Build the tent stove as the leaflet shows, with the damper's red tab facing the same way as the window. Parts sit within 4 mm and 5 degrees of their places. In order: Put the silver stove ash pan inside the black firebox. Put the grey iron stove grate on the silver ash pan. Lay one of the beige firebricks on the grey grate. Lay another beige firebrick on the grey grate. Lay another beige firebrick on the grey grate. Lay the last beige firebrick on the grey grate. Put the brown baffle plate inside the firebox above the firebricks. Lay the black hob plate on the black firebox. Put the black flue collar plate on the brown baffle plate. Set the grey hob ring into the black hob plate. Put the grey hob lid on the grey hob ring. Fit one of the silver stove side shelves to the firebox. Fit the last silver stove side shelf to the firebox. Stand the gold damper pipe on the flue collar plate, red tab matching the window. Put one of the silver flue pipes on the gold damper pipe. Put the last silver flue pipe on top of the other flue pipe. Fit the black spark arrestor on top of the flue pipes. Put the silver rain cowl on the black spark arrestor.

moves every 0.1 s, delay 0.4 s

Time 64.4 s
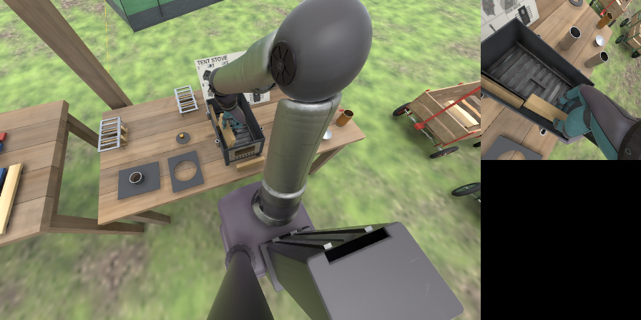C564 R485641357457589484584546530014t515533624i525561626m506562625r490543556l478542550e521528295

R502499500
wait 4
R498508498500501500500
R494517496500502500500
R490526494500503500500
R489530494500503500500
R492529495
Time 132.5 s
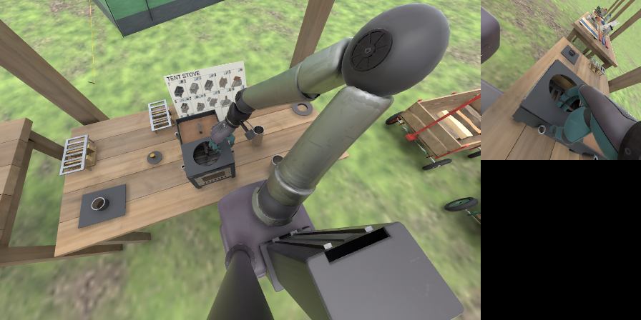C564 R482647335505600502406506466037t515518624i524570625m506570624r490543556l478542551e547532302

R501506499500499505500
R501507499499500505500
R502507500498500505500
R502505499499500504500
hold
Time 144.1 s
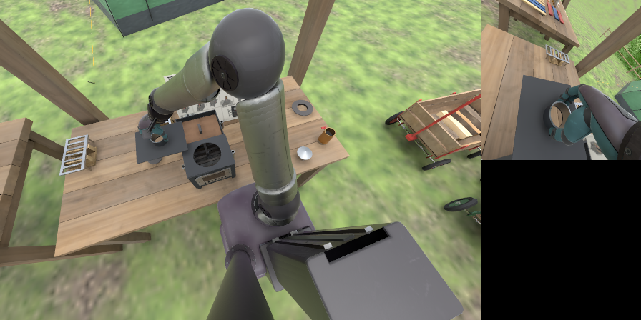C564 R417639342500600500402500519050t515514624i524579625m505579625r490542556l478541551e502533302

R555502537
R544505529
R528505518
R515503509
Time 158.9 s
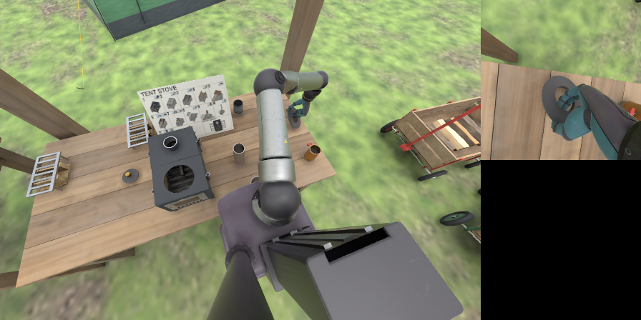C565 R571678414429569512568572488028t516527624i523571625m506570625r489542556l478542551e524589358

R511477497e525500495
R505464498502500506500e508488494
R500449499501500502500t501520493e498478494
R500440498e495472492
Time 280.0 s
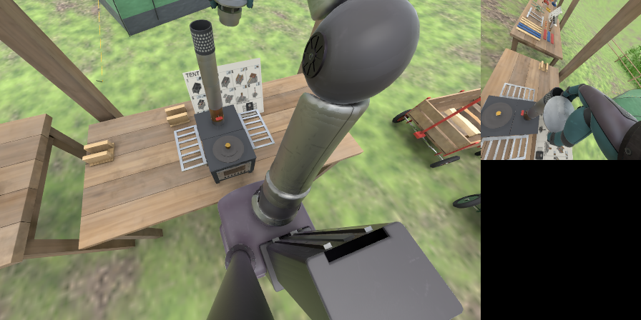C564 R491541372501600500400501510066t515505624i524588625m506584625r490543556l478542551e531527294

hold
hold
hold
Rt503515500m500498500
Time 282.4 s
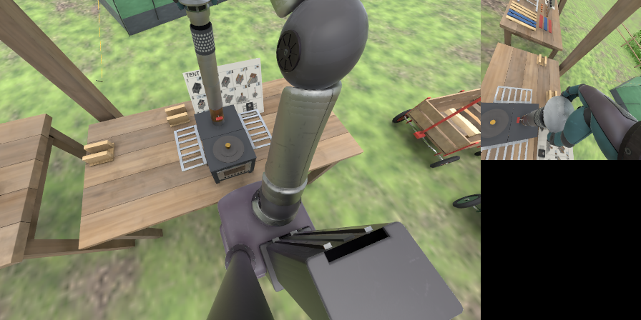C564 R473543373514599497403514517066t515505624i524588625m506584625r490543556l478542551e524530302

R501506499
R501509498
R501509498
hold
R501503499
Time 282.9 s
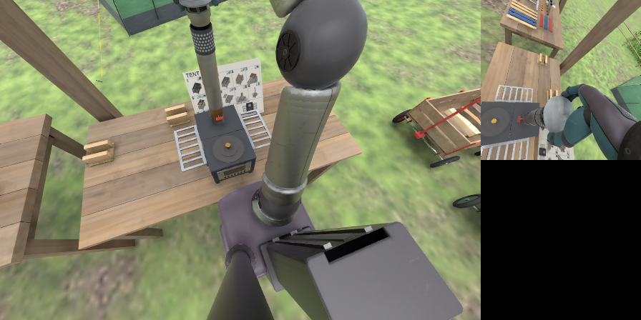C564 R473544373515599497403515517066t515505624i524588625m506584625r490543556l478542551e524530302

hold
hold
hold
R501502499
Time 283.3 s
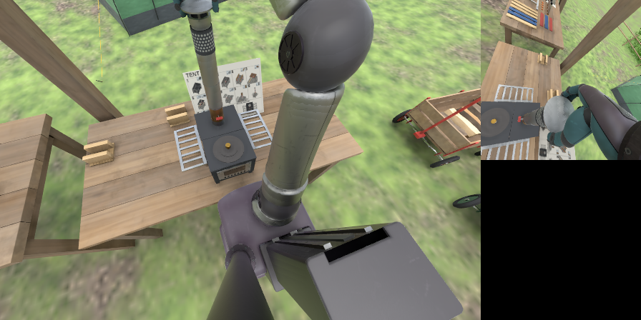C564 R473547373514599496403515518066t515505624i524588625m506584625r490543556l478542551e524529300

R501504499
R501504499
R501503499t501511500i500492500m500499500
Rt500504500i500497500
Rt500499500i500501500m500501500
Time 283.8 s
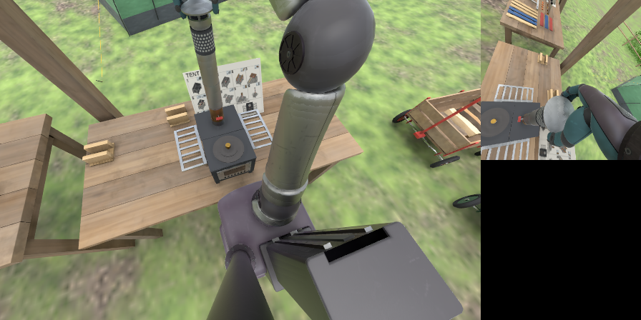C564 R473548373514599497403515517066t515505624i524588625m506584625r490543556l478542551e525529300

Rt500497500i500503500m500503500
Rt500495500i500505500m500506500
Rt500485499i499516499m500519500r500498504l501498504
Rt500484498i499513499m500520500l500499503
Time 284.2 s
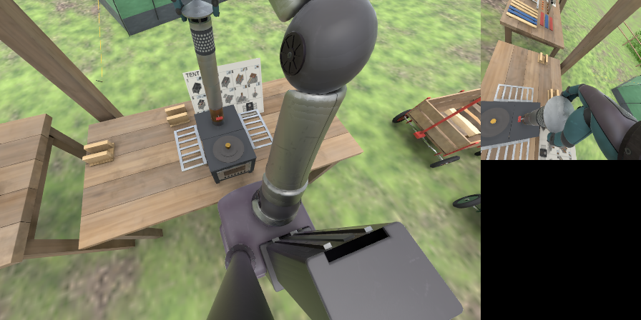C564 R473549373514599497403515518067t515504624i524589625m506584625r490543556l478542551e525529299

Rt500489499i499508500r500498507l501498506
Ri500503500
Rr500500503l500500503
Rr500500502l500500502
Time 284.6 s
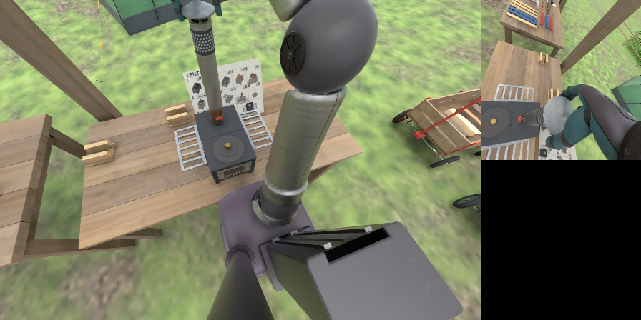C564 R473549373514599497403515518090t515494624i524601625m506596626r490542557l478540553e525529299

Rt500501500r500500502l500500502
hold
Rr500500502
hold
hold
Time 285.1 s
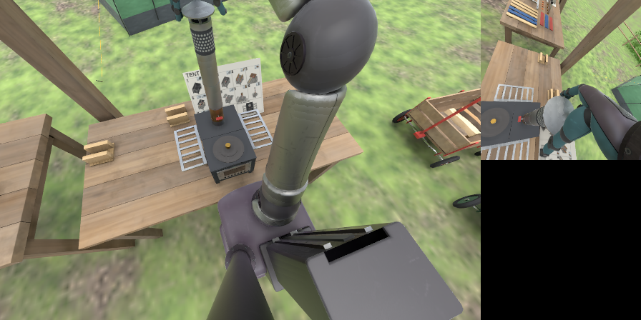C564 R473549373514599497403515518096t515487623i523605625m506606625r490541564l478540558e525529299

R501485499
R500470497
R495457490
R488455479
R478466463
R470481449
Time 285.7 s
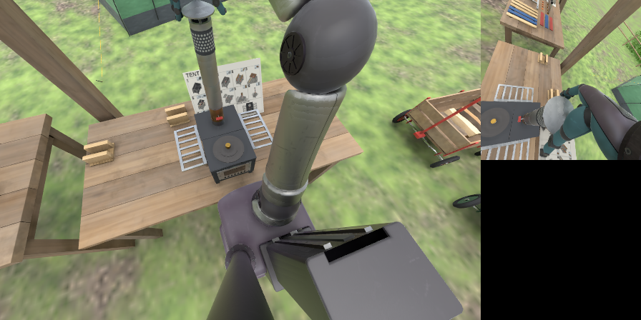C564 R473548373514599497403515518096t515488623i523605625m506606625r490541566l478539559e525529300

R464492440
R463497437
R466499443
R472500453
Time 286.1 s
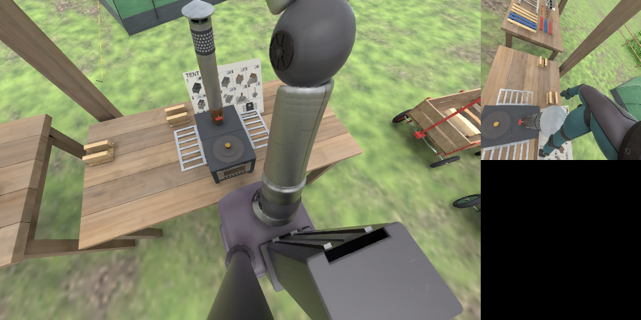C565 R470535368514599497403515517096t515488623i523605625m506606625r490541566l478539559e521530303

R482500469
hold
hold
R501499498
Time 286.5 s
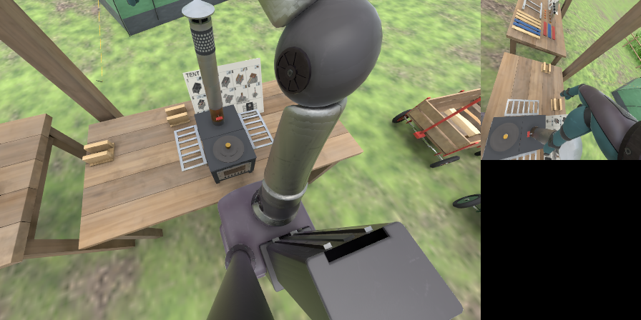C564 R458533349515599497403515518096t515488623i523605625m506606625r490541566l478539559e522527291

hold
hold
hold
hold
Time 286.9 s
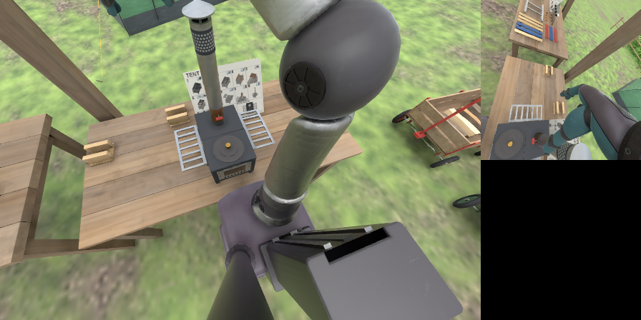C564 R453533342515599497403515518096t515488623i523605625m506606625r490541566l478539559e523526287

hold
hold
hold
hold
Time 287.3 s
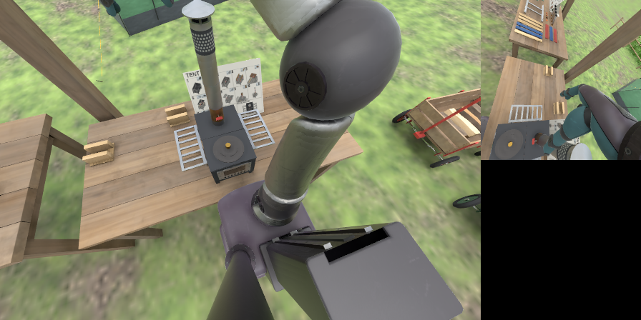C564 R453533341514599497403515518096t515488623i523605625m506606625r490541566l478539559e523526286

hold
hold
hold
hold
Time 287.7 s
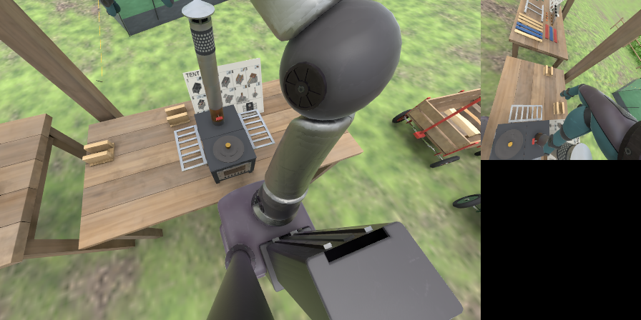C564 R453533341514599497403515518096t515488623i523605625m506606625r490541566l478539559e523526286

done
